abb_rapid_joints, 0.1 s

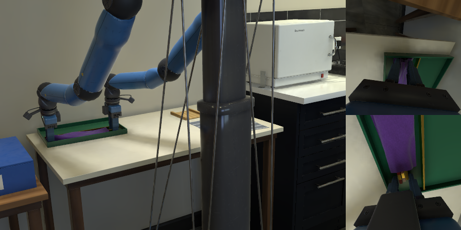R joints -17 36 47 -2 -80 -59, 629 -58 20, 8 -2 -100, 97 -23 8, 30. L joints 3 33 53 6 -68 -109, 694 224 35, 31 -9 -95, 92 -24 33, 23. Torso joints 722. Base. Camera -948 907 568, 74 -62 -26, -65 -76 -4
T_ROB_R: MoveAbsJ [-17.0,36.2,47.3,-2.4,-79.7,-59.4], vmax, fine, tool0;
T_ROB_R: g_MoveTo 30.4;
T_ROB_L: MoveAbsJ [2.8,33.1,53.4,6.3,-68.5,-108.7], vmax, fine, tool0;
T_ROB_L: g_MoveTo 22.7;
Set_torso [722.2];
Set_base [0.0,0.0,0.0];

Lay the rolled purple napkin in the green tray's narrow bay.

T_ROB_R: MoveAbsJ [-15.6,35.2,48.9,-2.2,-81.0,-60.9], vmax, fine, tool0;
T_ROB_L: MoveAbsJ [2.8,31.7,59.4,5.8,-74.0,-108.0], vmax, fine, tool0;
T_ROB_L: g_MoveTo 24.6;
